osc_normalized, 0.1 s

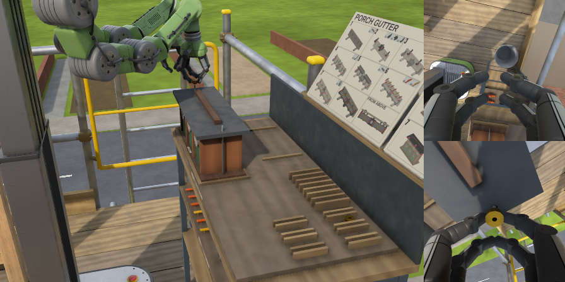R 468 211 217, 7 12 -99, -87 50 0, 18, tips 19 -17 146, 18 18 146, -18 6 142, -18 -5 142. L 421 480 187, 0 0 -100, 99 17 0, 15, tips 18 15 146, 18 -15 146, -18 -16 146, -18 15 147. Base. Camera 177 -1300 685, 20 88 -43, 97 -23 -2

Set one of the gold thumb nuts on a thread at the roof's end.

[-0.001, -0.002, -0.012, 0.000, 0.000, 0.000, 0.94, 0.000, 0.000, 0.000, 0.000, 0.000, 0.000, 0.000, 0.000, 0.000, 0.000, 0.000, 0.000, 0.000, 0.000, 0.000, 0.000, 0.000, 0.000, 0.76, 0.000, 0.000, 0.000, 0.000, 0.000, 0.000, 0.000, 0.000, 0.000, 0.000, 0.000, 0.000, 0.000, 0.000, 0.000]
